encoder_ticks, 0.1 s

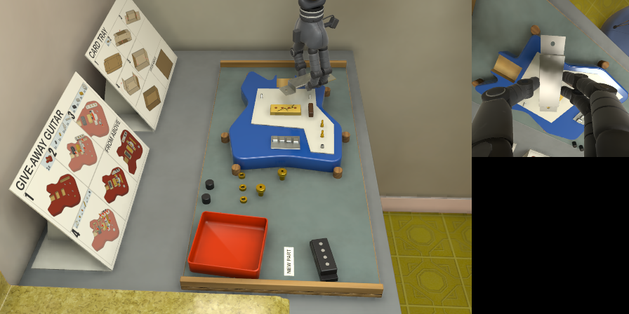R joints 130 48 -130 102 -76 23 1, 755 -403 133, 0 0 -100, -74 68 0, 36, tips 0 -30 176, 15 29 178, -15 29 178. Torso joints 547. Base. Camera 490 762 911, 29 -68 -67, -93 -35 -5
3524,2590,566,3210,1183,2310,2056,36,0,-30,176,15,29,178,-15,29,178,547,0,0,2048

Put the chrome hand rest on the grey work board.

3537,2606,561,3240,1182,2305,1959,21,0,-18,173,15,19,175,-15,20,175,547,0,0,2048
